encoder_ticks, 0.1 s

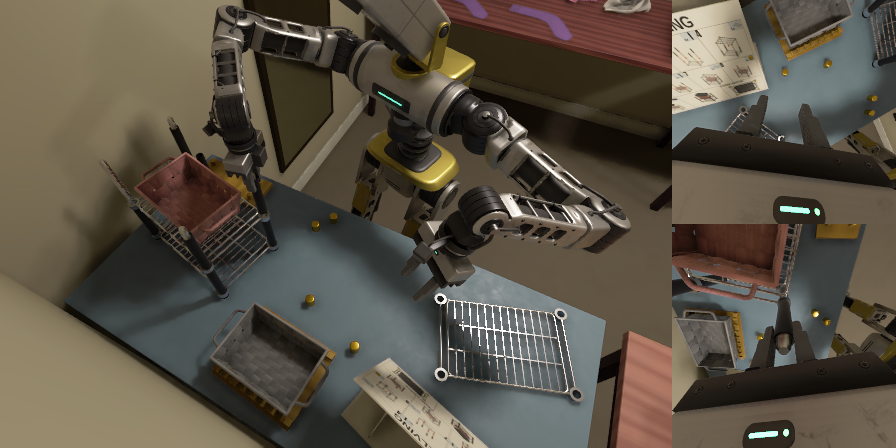R joints 116 27 -107 89 113 -87 117, 469 -110 305, 0 0 -100, -86 -51 0, 24. L joints 68 79 -43 116 93 -91 11, 418 334 329, 38 -17 -91, -43 -91 -1, 44. Torso joints 455. Base. Camera 733 463 986, -38 -42 -82, -71 70 -2
3370,2357,829,3057,3336,1064,3375,24,2825,2950,1557,3372,3104,1017,2171,44,455,0,0,2048

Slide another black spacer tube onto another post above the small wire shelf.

3355,2359,824,3066,3325,1078,3381,20,2825,2950,1557,3373,3104,1017,2171,44,455,0,0,2048
